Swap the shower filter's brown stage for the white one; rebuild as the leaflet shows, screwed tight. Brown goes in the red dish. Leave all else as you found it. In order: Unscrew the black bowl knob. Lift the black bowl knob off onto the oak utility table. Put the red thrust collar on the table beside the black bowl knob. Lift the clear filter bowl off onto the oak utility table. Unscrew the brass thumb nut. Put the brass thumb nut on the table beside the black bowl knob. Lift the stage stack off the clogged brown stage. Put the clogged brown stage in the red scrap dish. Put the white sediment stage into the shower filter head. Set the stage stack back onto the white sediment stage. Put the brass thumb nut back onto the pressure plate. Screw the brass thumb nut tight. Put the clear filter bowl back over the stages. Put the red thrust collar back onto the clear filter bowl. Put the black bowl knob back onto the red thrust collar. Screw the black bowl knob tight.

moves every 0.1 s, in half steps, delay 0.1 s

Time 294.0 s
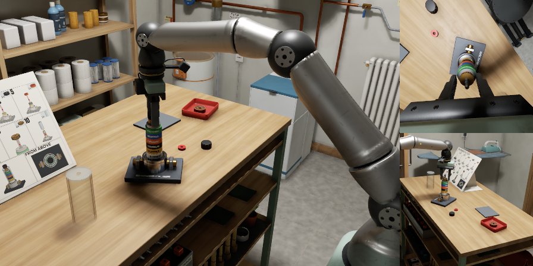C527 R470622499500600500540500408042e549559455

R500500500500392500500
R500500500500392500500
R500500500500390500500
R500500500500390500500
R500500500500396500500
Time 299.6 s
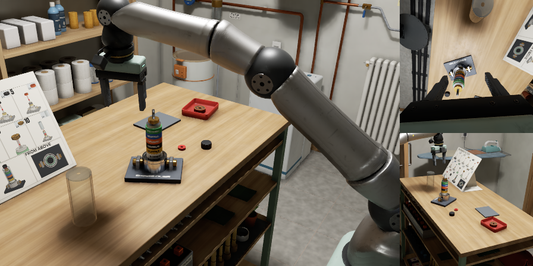C527 R453602475502599512402500520080e534563435

R444526423511470498500
R446536423511470498500
R445544427510470500500
R451548431510474502500
R457552438508476502500
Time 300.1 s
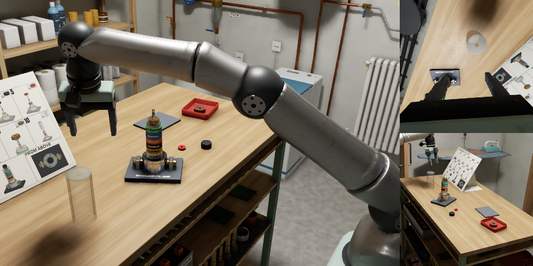C527 R439611454498597522400500491080e527569423

R466546453506482501500
R478534470
R487518485
R495506495500500500500
hold
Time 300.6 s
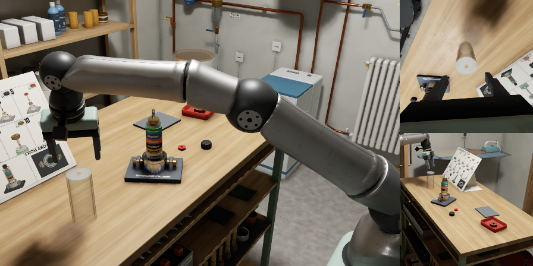C527 R432620445495597525402500481080e524573417

hold
R500504500
R500528500
R498554500
R498566500
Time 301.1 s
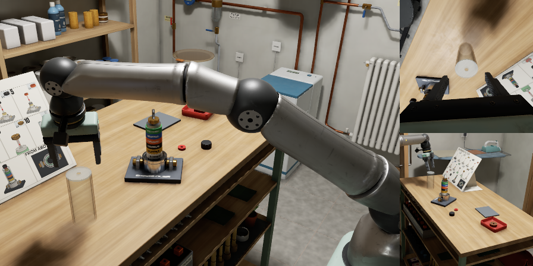C527 R432625444495597525402500481080e524572416

R500564500
R502542500
R500520500
hold
R500502500
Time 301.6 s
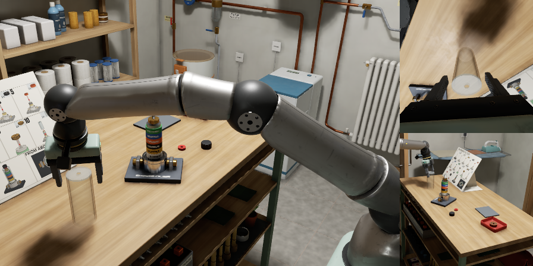C527 R432636444495597526402500481080e524573415

hold
hold
R500500500500500500460
R500500500500500500460
R500500500500500500460
R500500500500500500490
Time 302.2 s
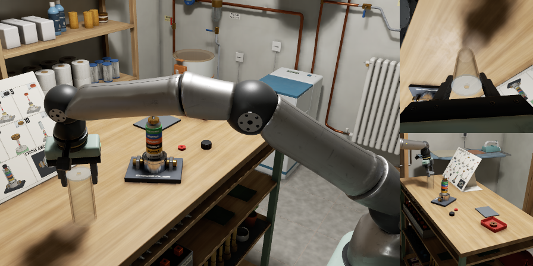C527 R432636444495597525402500481057e524573415

R500496500500500500490
R500480500500500500490
R501460502500498500500
R511436515500496500500
R520416527500494500500
R529408542500488500500
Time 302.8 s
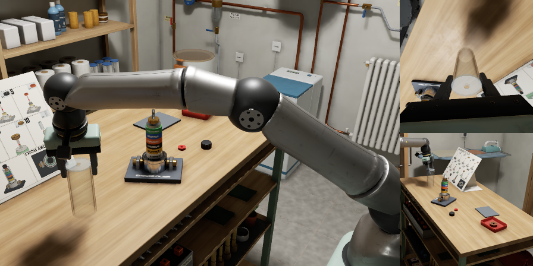C527 R433628446495597525402500480057e525571416

R533410549500486500500
R539414559500486500500
R543418562500484500500
R544424564500484500500
R548430567500484500500
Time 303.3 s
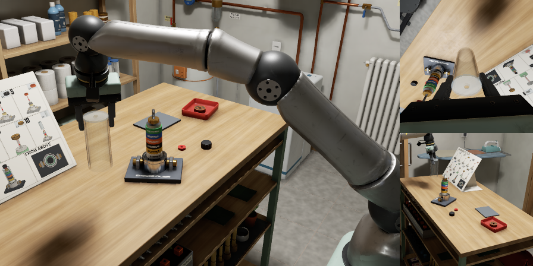C527 R442604460491597524406500467057e534560423

R551436572500484500500
R554442577500484500500
R555450579500484500500
R557458581500484500500
R556472583500486500500
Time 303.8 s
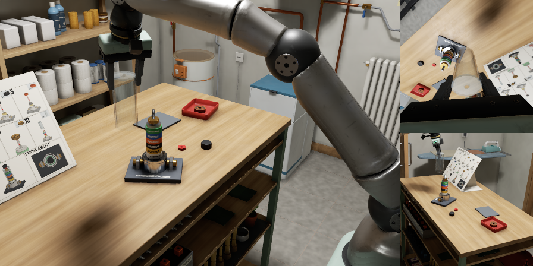C527 R456587481487597522412500452057e544553433

R555484579500488500500
R543494560
R528500538502498499500
R512502519
hold
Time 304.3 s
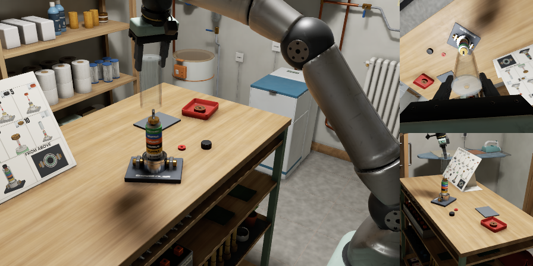C527 R469583499486597521417500445057e552550440

hold
hold
R499508498
R499516498
R500520498
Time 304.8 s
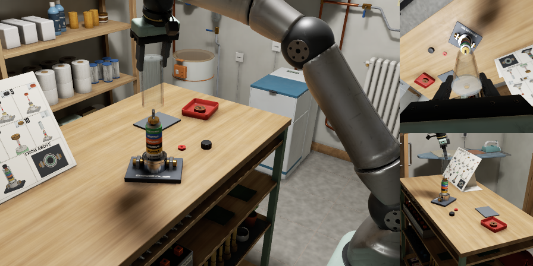C527 R469584499486597522417500445057e552549440

R502526500
R500538500498500501500
R498550500
R500562500500500500500
R500570500
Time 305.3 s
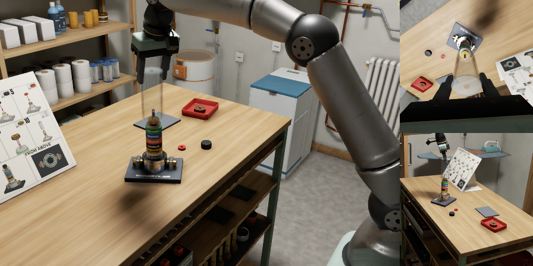C527 R469593499485597521417499445057e553548439

R500574500
R500574500
R500568498
R500560498
R500544498
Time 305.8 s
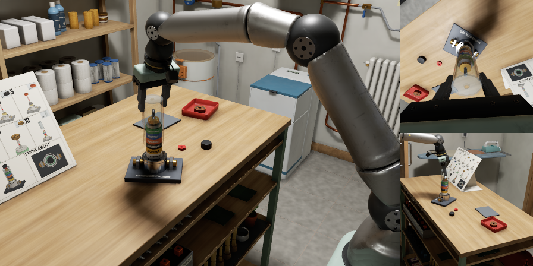C527 R469613499486597521417500445057e553548438

R500530500
R500522500
R500522500
R500518500
R500512500
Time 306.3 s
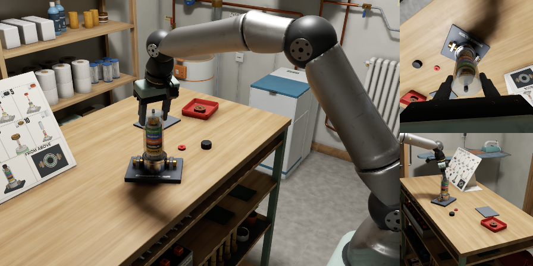C527 R469622499486597521417500445057e552549438

hold
hold
R500502498500500502517
hold
hold
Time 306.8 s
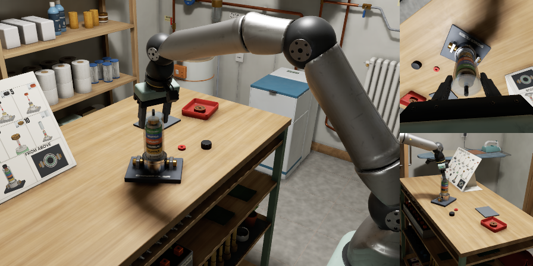C527 R469624499486597521417500445074e552549438

hold
R500498502
R500490502
R500480500
R500462500
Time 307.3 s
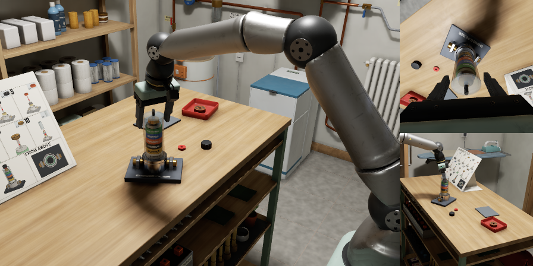C527 R469623499485597521417499445074e552549438

R501450502500498498472
R510446519499496498500
R521450540497492497500
R534472566493482496500
R540502582489476493500
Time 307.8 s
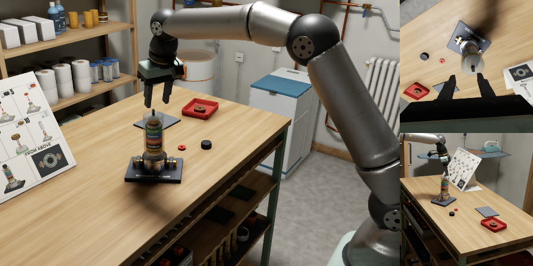C527 R472610505486597519420500440046e554548441

R542536582490474491500
R538558573492472492500
R535574562492472490500
R530588555492474490500
R524594545492474490500
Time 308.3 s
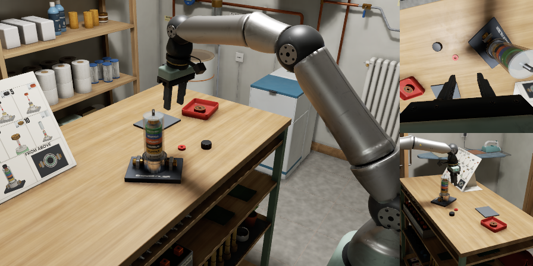C527 R483624526491599507438500422046e553557457

R522596536494474490500
R516598527494476490500
R512590519496480491500
R507566512497488495500
R503540503499494498500
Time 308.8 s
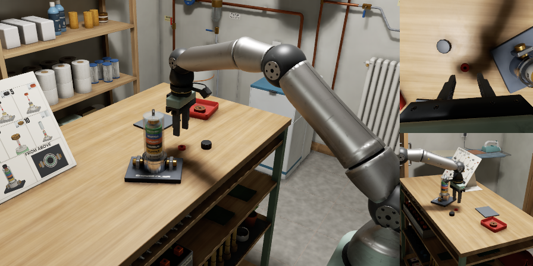C527 R487649534500600500456500410046e549570469

R500518500
R498506500
hold
hold
R502528500
R502552500
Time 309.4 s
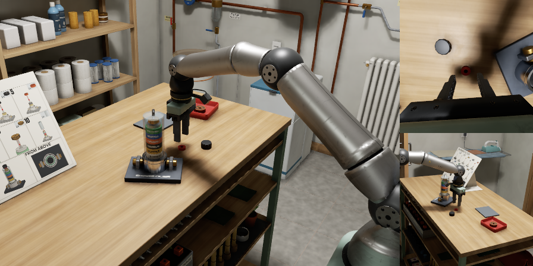C527 R488653534500600500458500409046e548573470

R502546500
R500522500
R500512500
R500512500
hold
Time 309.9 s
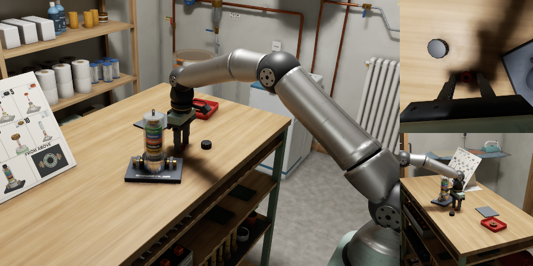C527 R488662534500600500458500409046e547575472

R500502500
hold
hold
R500500500502502500460
R500500500502502500460
R500500500500500500466
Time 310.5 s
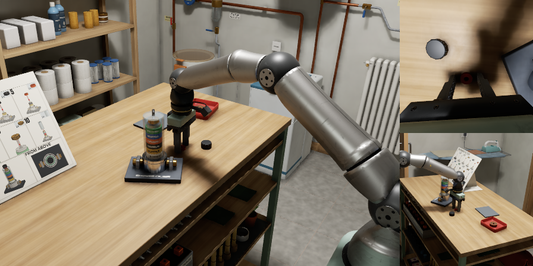C527 R488663534500600500457500410034e547575472

R500500500
R500490500
R500470500
R499448496500494500500
R495432488500486500500
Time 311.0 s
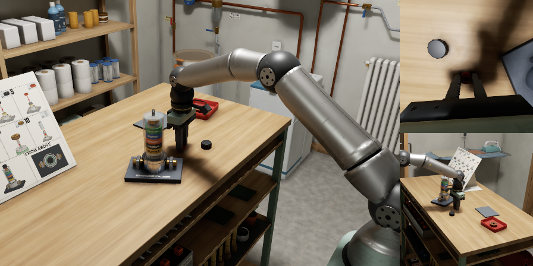C527 R488660534500600500457500410024e547574471

R490426483500476500500
R489428479500468500500
R488434474500466500500
R486436474500466500500
R486438472500466500500
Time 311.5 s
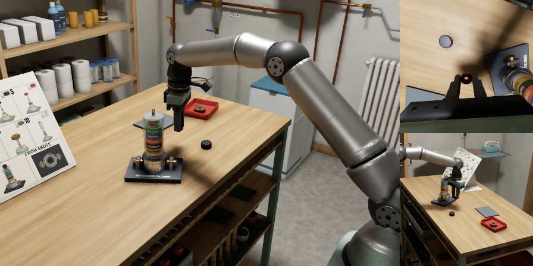C527 R485641529499600500480500402024e550567467

R485440470500466500500
R483442467500466500500
R481442467500466500500
R480444462498466500500
R477448459498466500500
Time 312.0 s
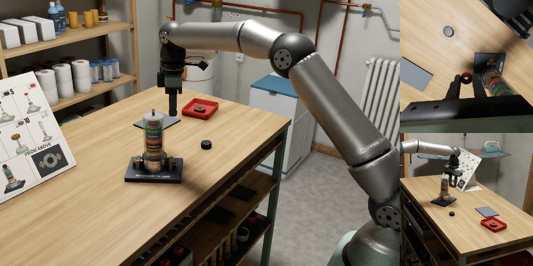C527 R481624521499600500513501401024e551562463

R476452455500466498500
R476456453500464498500
R471464448500466500500
R470472445500470500500
R473482450500476500500
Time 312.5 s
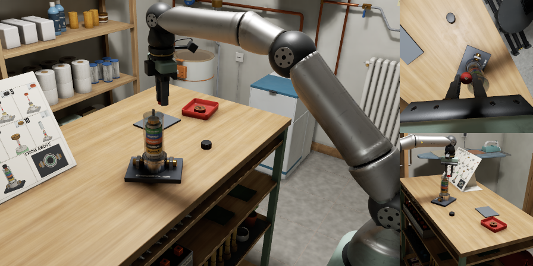C527 R474611508500600500545500411024e549560458

R480496462500488500500
R487502476500496502500
R495502488
hold
hold
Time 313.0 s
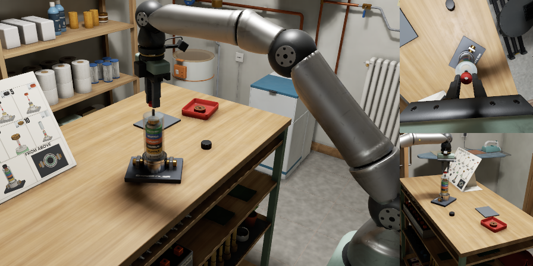C527 R470609499499600500555501417024e548558454

hold
R500506502500500498500
R500516502
R500522502
R500522500
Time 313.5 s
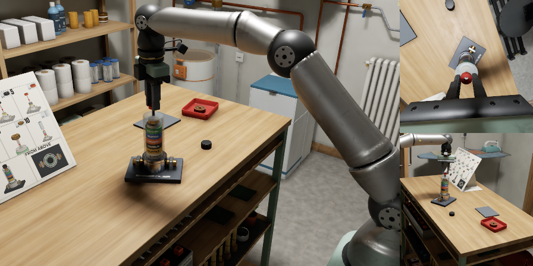C527 R470612499500600500555500417024e548559454

R500518500
R500514500
R500510500
R500510500
hold
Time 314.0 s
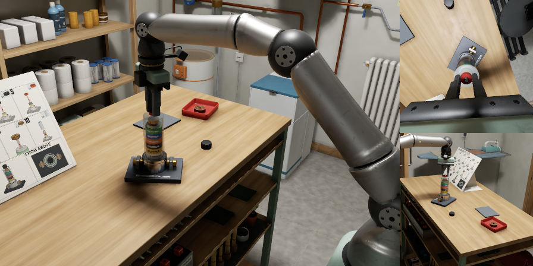C527 R470616499500600500555500416024e548559454

hold
R500500500
hold
R500500500500500500518
hold
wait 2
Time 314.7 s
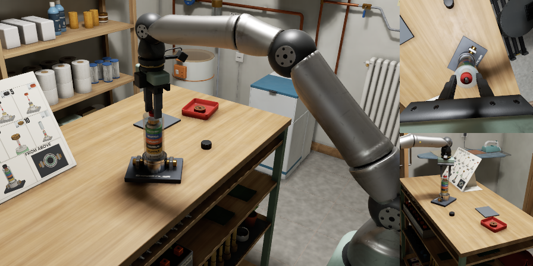C527 R470617499500600500555500416042e548559454

R500498500
R500490500
R501478502500500500512
R513464513500498500500
R528458527500494500500
R548460547500490500500
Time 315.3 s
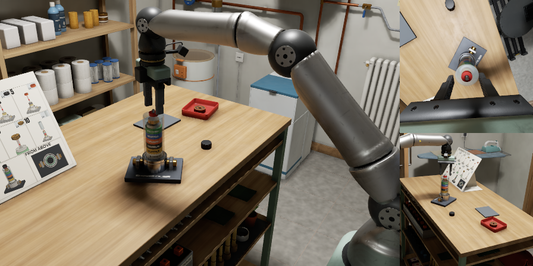C527 R471612500500600500555500417054e549559455

R563472562498484500500
R572496571500482500500
R572524571500482500500
R567546563500482500500
R560564560500480500500
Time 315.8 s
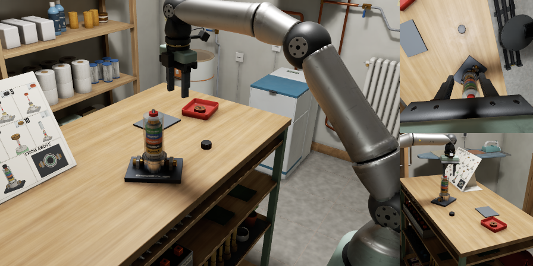C527 R488608517500600500567500426054e558556461

R553574552500480500500
R548582547500482500500
R544588541500482500500
R538590538502482500500
R531590532502484500500
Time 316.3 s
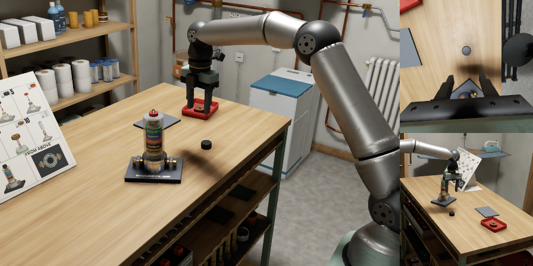C527 R502629531500600499579500439054e565557468

R527584525500486500500
R517564516500492500500
R508540508
R501518502
hold
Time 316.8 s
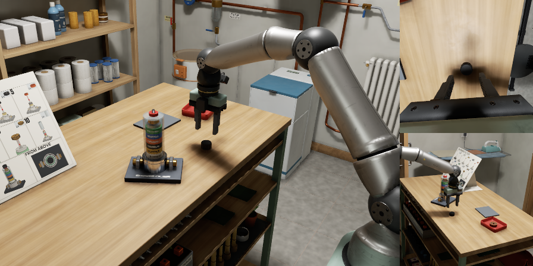C527 R508649537500600500585500448054e567562474

R500500500
hold
R500504500
R500528500500498498500
R500554500
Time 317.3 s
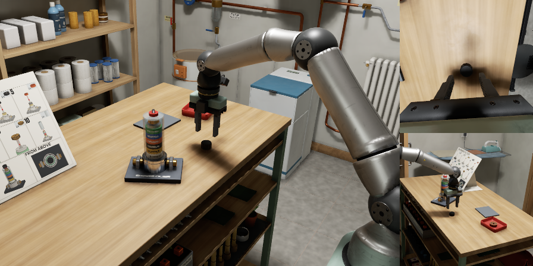C527 R508651538500600500585500448054e566562475

R500554500
R500540500
R500524500
R500516500
hold
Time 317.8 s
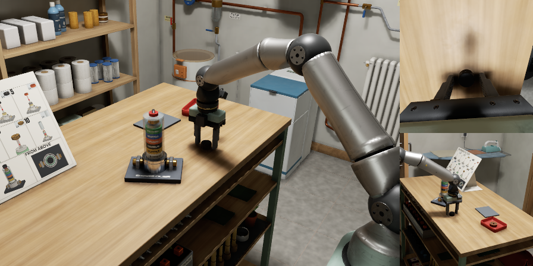C527 R508662538501600500586500448054e564566477

hold
hold
R500500500500500500460
R500500500500500500460
R500500500500500500460
R500500500500500500490
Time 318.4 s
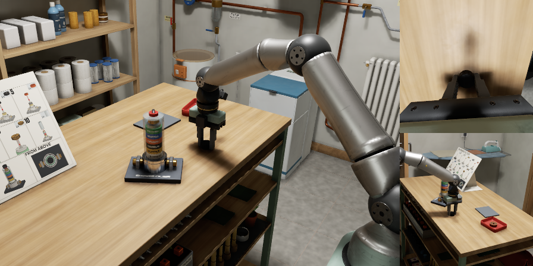C527 R508662538501600500585500448033e564566478

R500496500500500500490
R500480500500500502490
R499460498500498502500
R490436489500490500500
R482420481500480500500
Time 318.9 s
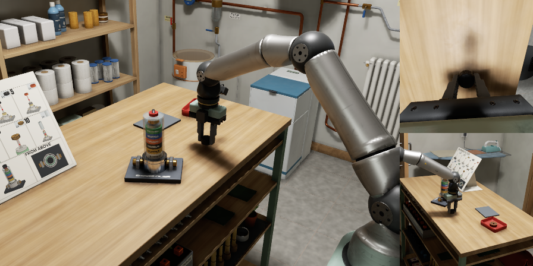C527 R508656537500600500586500450033e565564477

R475420476500470500500
R472426473500464500500
R468432470500462498500
R469434468500462500500
R465438465498462500500
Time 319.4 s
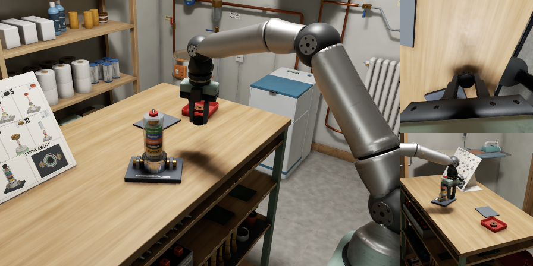C527 R500635530500600501598500479033e566558471

R463440464500462500500
R460442462500462500500
R458444459500462500500
R455450456500462500500
R453454454500462500500
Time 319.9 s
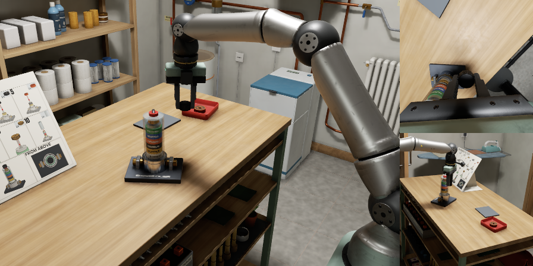C527 R490619519500600500599500516033e564556466

R452458451500462500500
R448464451498462500500
R445474448500464500500
R445484446500468500500
R455494454500480500500
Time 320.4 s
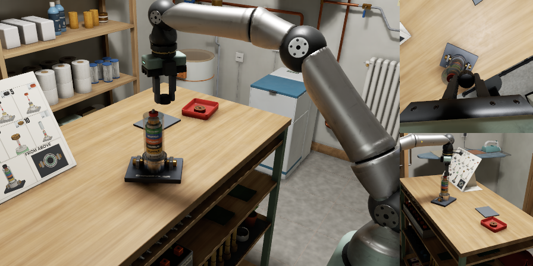C527 R475609505500600500587500549033e556558462

R470502470500492500500
R485502486
hold
hold
R500500500
hold
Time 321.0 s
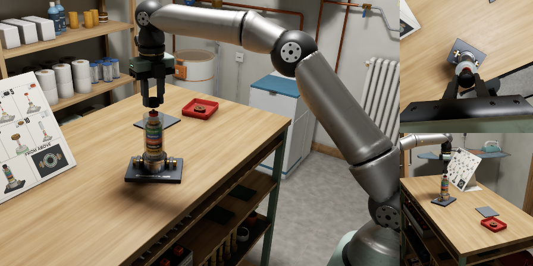C527 R470609499500600500584500555033e551561460

R500508500
R500516500
R500516500
R500514500
R500510500
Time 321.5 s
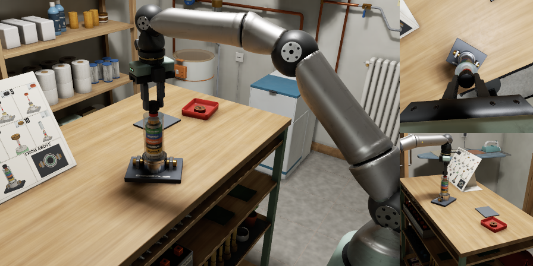C527 R470612499500600500584500555033e551560461

R500506500
hold
hold
R500504500500522500500
R500504500500550500500
R500504500500578500500
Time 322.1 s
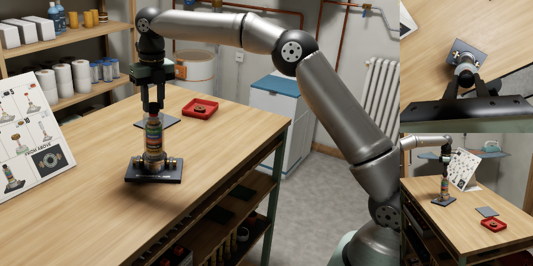C527 R470613499500600500587500549033e551560460

R500504500500598500500
R500504500500608500500
R500504500500610500500
R500504500500610500500
R500504500500610500500
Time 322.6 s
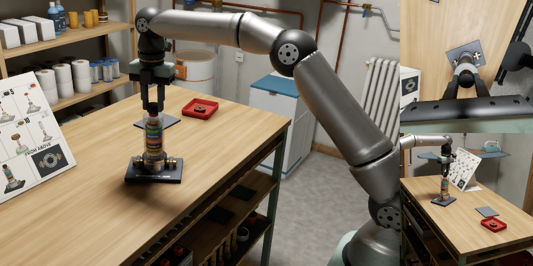C527 R470613499500600500593500462033e550559457

R500504500500610500500
R500504500500610500500
R500504500500610500500
R500504500500612500500
R500504500500612500500
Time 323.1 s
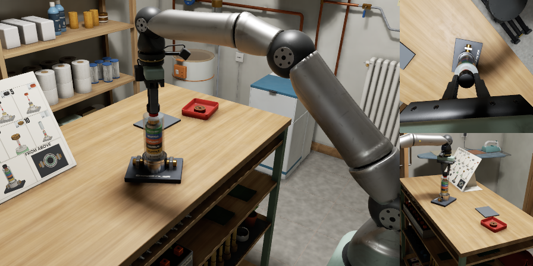C527 R470613499500600500514500401033e547559453

R500504500500610500500
R500504500500610500500
R500504500500610500500
R500504500500610500500
R500504500500610500500
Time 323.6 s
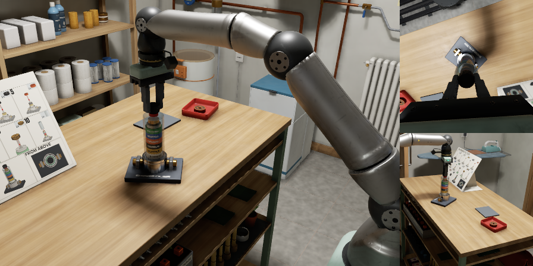C527 R470613499500600500421500438033e545559449

R500504500500610500500
R500504500500610500500
R500504500500610500500
R500504500500610500500
R500504500500612500500
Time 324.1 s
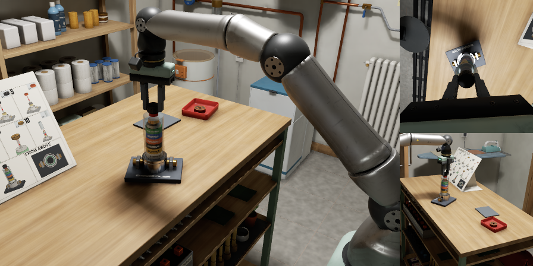C527 R470613499500600500407500537033e543559445

R498504500498610500500
R498504500498610500500
R498504500500606500500
R498504500500586500500
R498502500500564500500
